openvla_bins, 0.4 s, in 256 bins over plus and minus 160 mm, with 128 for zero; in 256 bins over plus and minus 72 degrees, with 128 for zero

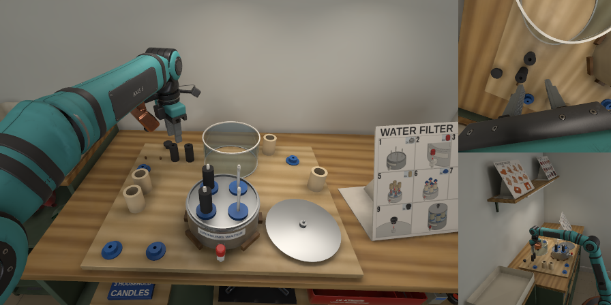R -176 -56 775, 0 79 61, 63 47 -62, 41. Camera 573, 1 -79 -61

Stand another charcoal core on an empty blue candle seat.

121 136 147 128 128 129 96
